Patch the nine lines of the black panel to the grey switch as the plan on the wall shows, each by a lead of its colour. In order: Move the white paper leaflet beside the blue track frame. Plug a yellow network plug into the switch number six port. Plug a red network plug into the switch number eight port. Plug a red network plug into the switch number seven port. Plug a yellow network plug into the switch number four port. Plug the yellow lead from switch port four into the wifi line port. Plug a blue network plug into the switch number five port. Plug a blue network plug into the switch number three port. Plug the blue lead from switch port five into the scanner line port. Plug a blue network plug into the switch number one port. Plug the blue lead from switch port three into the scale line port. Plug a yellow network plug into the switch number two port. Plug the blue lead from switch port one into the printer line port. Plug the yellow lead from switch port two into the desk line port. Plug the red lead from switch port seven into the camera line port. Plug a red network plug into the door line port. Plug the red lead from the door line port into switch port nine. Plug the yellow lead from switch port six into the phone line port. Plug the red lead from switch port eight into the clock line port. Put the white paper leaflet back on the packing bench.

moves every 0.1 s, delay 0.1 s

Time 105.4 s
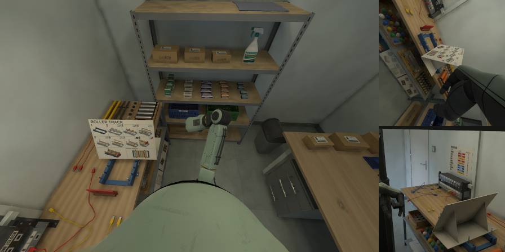C551 R505662374504586551400505500017t520531649i520581650m508552590r487548579e511659283 E502551

B476500501
B466500501
B457500501
B450500500
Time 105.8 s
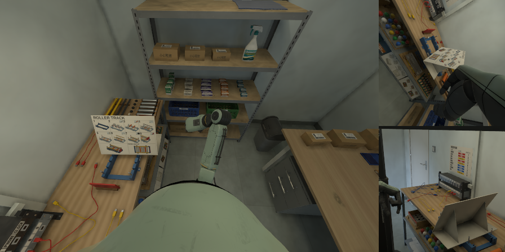C551 R505663374504586551400505500017t519531649i520581650m508552590r487548579e511658285 E502551

B446500500
B444500500
B443500500
B446500500
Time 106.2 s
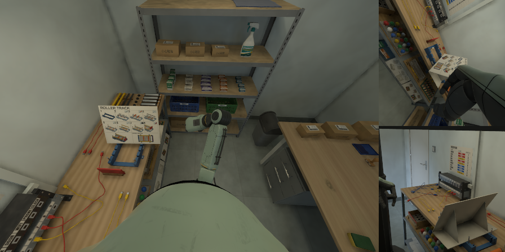C551 R505662374504586551400505500017t520531649i520581650m508552590r487548579e511658286 E502551

B450500501
B457500501
B465500500
B476500500
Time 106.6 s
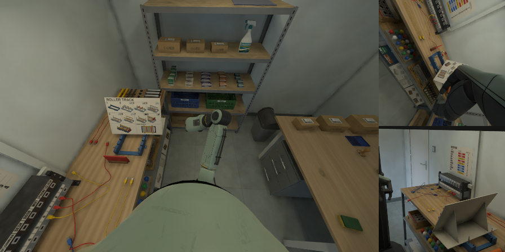C551 R505662374504586551400505500017t520531649i520581650m508552590r487548579e511659286 E502551

B487500500
B496500501
B500500504
B501500509
